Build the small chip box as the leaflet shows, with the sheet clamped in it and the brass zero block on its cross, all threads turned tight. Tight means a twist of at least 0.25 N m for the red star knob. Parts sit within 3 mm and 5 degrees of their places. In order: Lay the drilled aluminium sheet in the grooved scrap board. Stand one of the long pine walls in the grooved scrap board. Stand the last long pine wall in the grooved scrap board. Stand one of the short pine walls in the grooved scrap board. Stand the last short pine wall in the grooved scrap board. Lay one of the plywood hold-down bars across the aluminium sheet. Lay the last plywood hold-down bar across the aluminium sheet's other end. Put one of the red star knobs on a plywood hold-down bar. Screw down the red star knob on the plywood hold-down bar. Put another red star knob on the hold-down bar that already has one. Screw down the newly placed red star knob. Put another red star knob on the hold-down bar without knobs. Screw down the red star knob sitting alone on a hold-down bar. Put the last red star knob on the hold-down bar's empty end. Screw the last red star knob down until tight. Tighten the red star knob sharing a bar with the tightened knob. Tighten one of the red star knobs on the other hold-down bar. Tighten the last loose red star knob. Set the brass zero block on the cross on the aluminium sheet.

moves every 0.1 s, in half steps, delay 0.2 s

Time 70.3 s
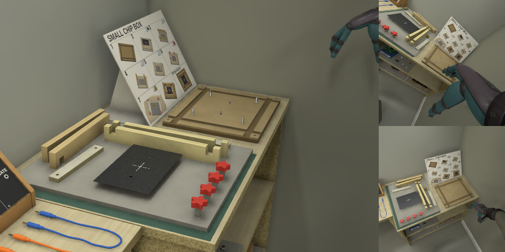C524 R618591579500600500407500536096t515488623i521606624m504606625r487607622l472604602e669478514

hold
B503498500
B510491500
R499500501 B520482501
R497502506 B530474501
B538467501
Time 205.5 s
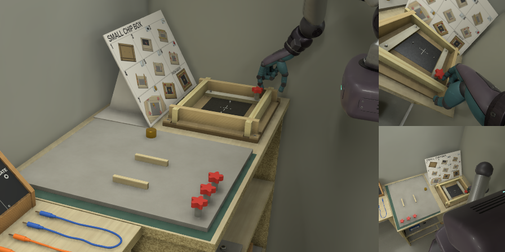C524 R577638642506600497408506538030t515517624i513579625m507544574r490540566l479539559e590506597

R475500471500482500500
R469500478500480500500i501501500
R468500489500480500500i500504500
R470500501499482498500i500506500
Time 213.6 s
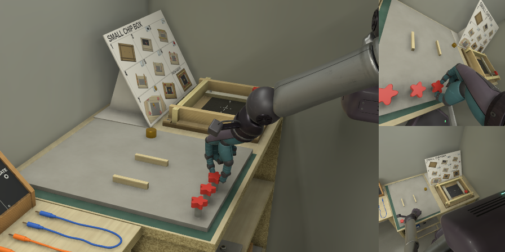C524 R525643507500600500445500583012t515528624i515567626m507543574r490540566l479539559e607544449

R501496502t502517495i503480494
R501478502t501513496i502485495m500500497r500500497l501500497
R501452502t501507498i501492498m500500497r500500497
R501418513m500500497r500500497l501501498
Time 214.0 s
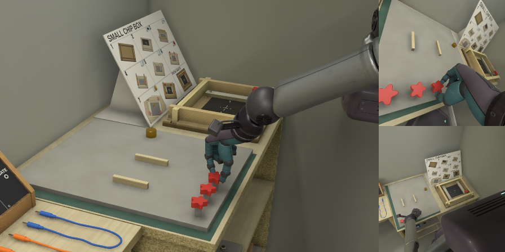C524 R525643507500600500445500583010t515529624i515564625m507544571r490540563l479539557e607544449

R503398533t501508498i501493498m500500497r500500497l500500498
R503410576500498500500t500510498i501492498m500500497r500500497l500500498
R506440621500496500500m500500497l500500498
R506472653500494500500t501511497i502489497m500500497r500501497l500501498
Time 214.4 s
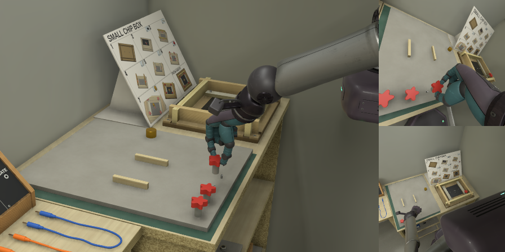C524 R524631510499600500445500583011t515528624i515564625m507544568r490540560l479540555e609536450

R506490666500494500500t501513496i502487496m500500497l500501498
R507498661502494499500t502515496i503485495
R507498650502494499500t502516495i503483494m500501498r499501499l500501499
R506498644t502518494i503481493l500501499
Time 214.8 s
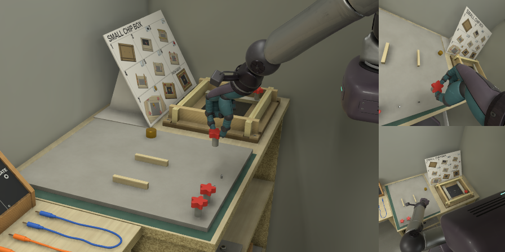C524 R525626533500600500442500582010t515529624i515564625m507544564r491541557l479540552e592517463

R507496646501494502500t502519494r499501499e401420710
R506496655t501512497i501488497r500501499l500501499
R507496661501494502500t501508498i501492498r500502499
R507496667501494502500
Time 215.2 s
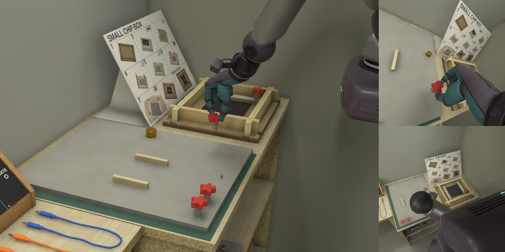C524 R526626557501600501440500580010t515529624i515563625m507545563r490542556l478542551e571499495

R509496671501494502500
R510496675499494503500t501510498i502490497
R510498675498494501500t501512497i502487496
R511498677500494500500t501514497i502486496
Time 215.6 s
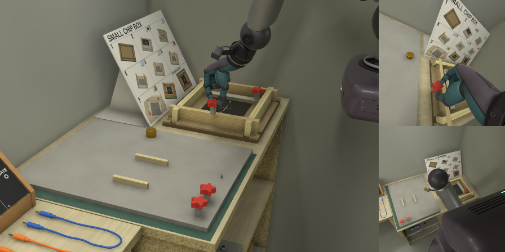C524 R526626583500600501437500577011t515529624i515564625m507545563r490543556l478542551e563494528

R511498677500494500500t501516495i502484495
R512498674500494500500t502518494i503482494
R512498674501494502500t502519494i503481494
R512498674501494502500i503481493
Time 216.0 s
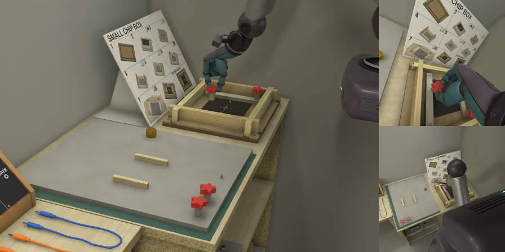C524 R527626611500600500434500575010t515529624i515564625m507545563r490543556l478542551e567494558

R512498674501494502500
R512502668
R511520651501496502500
R510538621
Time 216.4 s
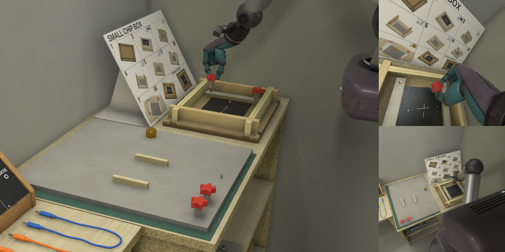C524 R527626639500600500431500572010t515529624i515563625m507545563r490543556l478542551e580499583

R507550577
R504550537503498501500
R502534510i503482494
Rt501512497i502488497
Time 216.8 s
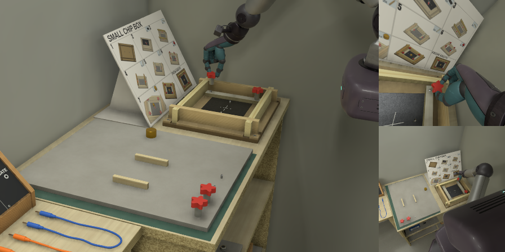C524 R529632658500600499430500571010t515529624i515563625m507545563r490543556l478542551e590511601

Rt501508498i501492498
hold
hold
hold
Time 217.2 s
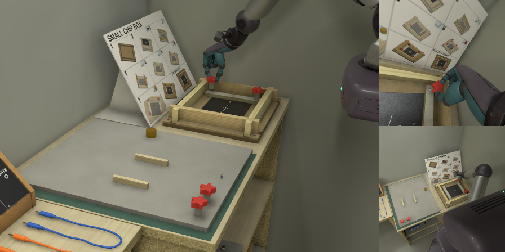C524 R529635659500600501429499571011t515529624i515564625m507545563r490543556l478542551e590514603

hold
R500496496
hold
R502496495
R502498495
hold
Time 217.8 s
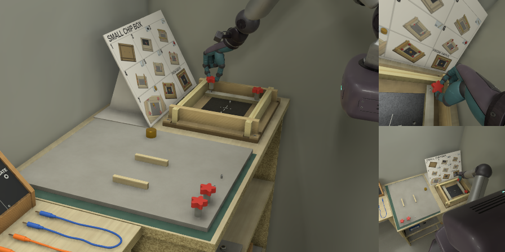C524 R529635658499600501429499571011t515529624i515564625m507545563r490543556l478542551e590514602

hold
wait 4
R501504502493500503500
R501506504487500505500
R503506507488500507500
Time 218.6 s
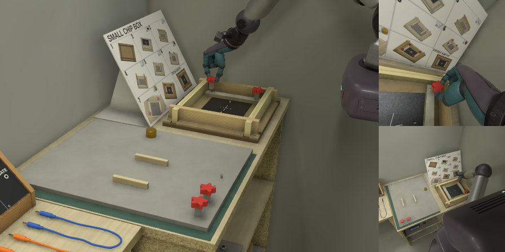C524 R529635658500600501429499571011t515529624i515564625m507545563r490543556l478542551e589514602

R504504505
R502506499
R501506497498500501500
R499504498
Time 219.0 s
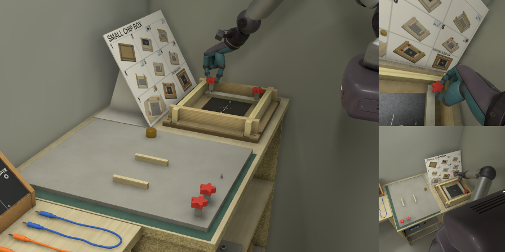C524 R529636659497600495429501571011t515529624i515564625m507545563r490543556l478542551e596517607

R501502497
hold
hold
R501500497500504500500
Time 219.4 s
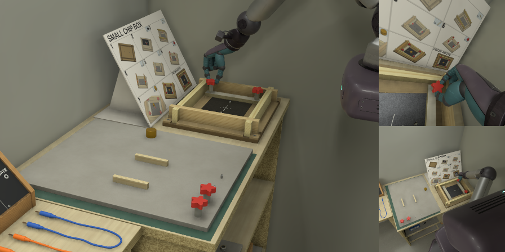C524 R529637659496600494429502571011t515528624i515564625m507545563r490543556l478542551e597518608

R501502497500508500500
R503504497500522500500
R504506494500540500500t501510498i502490498
R505506491500562500500t501512497i502488497
R505506491501580497500t501514496i502485495
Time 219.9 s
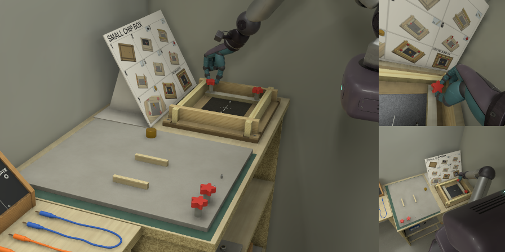C524 R529638659496600494432502574011t515528624i515564625m507545563r490543556l478542551e594518606

R507504491501596497500t502516495i502483494
R506502489502608499500t503518495i503481493
R504500490502614499500i503480494e331592320
R502498488504614499500e365612341
